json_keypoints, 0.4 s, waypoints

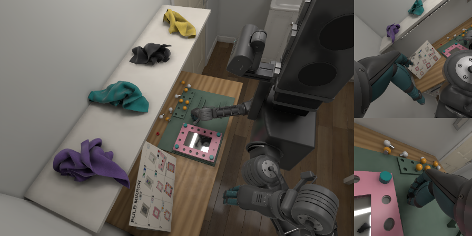R 433 -171 30, 0 -1 -100, 77 -64 0, 15, tips 15 30 125, 24 60 126, 7 61 126, -10 40 64. L 71 374 574, 0 0 -100, -100 0 0, 96, tips 15 12 123, 21 -106 124, 4 -106 125, -13 -107 122. Base. Camera 159 537 1250, 28 -47 -84, -93 -36 -11
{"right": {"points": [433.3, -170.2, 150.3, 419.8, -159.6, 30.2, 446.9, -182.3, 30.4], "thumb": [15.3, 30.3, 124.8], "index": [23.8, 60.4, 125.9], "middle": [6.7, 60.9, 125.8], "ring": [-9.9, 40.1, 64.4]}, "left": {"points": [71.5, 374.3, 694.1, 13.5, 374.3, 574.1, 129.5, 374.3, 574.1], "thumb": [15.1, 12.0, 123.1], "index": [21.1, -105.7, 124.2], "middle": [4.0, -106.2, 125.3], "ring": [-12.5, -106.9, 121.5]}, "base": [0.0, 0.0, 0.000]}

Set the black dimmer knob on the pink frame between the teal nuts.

{"right": {"points": [402.3, -138.6, 183.4, 394.8, -132.9, 63.3, 410.2, -145.8, 63.4], "thumb": [16.1, 40.1, 122.4], "index": [22.7, 54.6, 123.9], "middle": [5.7, 56.9, 123.8], "ring": [-9.9, 40.1, 60.4]}, "left": {"points": [71.5, 374.3, 694.2, 13.5, 374.3, 574.2, 129.5, 374.2, 574.2]}}
